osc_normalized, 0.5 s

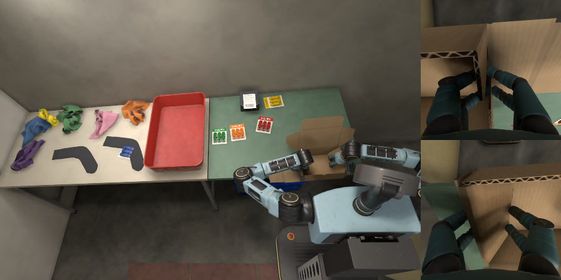R 416 -96 40, 19 -2 -98, 1 100 -2, 54, tips 19 -33 131, 19 37 131, -19 34 131, -19 -27 131. L 411 117 20, 24 -1 -97, 2 100 0, 0, tips 20 -2 127, 19 -16 128, -19 -7 126, -19 7 125. Base. Camera -194 391 1390, 50 14 -85, 2 -99 -15

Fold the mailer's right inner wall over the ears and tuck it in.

[0.053, -0.040, -0.052, -0.017, -0.209, -0.004, 0.10, 0.000, 0.019, -0.003, 0.000, -0.023, -0.003, 0.000, -0.026, -0.003, 0.000, 0.058, -0.009, 0.000, 0.000, 0.000, 0.000, 0.000, 0.000, 1.00, 0.000, 0.000, 0.000, 0.000, 0.000, 0.000, 0.000, 0.000, 0.000, 0.000, 0.000, 0.000, 0.000, 0.000, 0.000]
